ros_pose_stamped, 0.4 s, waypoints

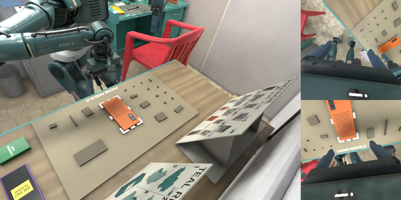R 296 -345 125, 0 0 -100, -57 -82 0, 110. L 414 -47 274, 0 0 -100, 0 -100 0, 110. Base. Camera 543 -834 614, -9 69 -72, 96 25 12
right_pose: {position: {x: 0.2959, y: -0.3452, z: 0.1249}, orientation: {x: -0.954, y: 0.300, z: -0.001, w: 0.002}}
right_gripper: {position: 0.1098}
left_pose: {position: {x: 0.4138, y: -0.0474, z: 0.2735}, orientation: {x: 1.000, y: 0.001, z: 0.000, w: 0.000}}
left_gripper: {position: 0.1100}
base: {forward: 0.0000, left: 0.0000, turn_left: 0.000}

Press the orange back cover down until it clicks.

right_pose: {position: {x: 0.2908, y: -0.3423, z: 0.1300}, orientation: {x: -0.954, y: 0.301, z: 0.002, w: 0.003}}
left_pose: {position: {x: 0.4141, y: -0.0476, z: 0.2731}, orientation: {x: 1.000, y: 0.001, z: 0.000, w: 0.000}}
